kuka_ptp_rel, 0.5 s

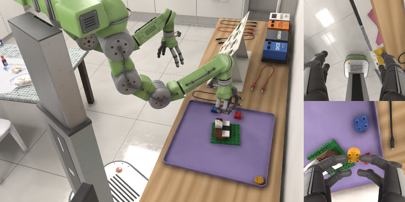R joints 25 5 28 78 123 132 99, 484 -425 66, 3 -18 -98, 99 10 1, 25, tips 18 -22 131, 18 20 130, -18 14 129, -18 -14 129. L joints -16 29 12 70 122 145 -131, 580 51 107, 0 0 -100, 0 -100 0, 126, tips 18 74 147, 18 -74 147, -18 -74 147, -18 74 147. Torso joints 745. Base. Camera -465 -1054 1068, 48 60 -64, 73 -67 -9

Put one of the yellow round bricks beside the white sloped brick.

R: PTP_REL {A1 10.95, A2 -16.19, A3 25.94, A4 -4.16, A5 -21.61, A6 24.76, A7 9.15}
R: GRIP(10.9)
L: PTP_REL {A1 0.04, A2 3.24, A3 -7.29, A4 4.20, A5 -0.28, A6 0.37, A7 -0.33}
SET_torso({t1 3.6})
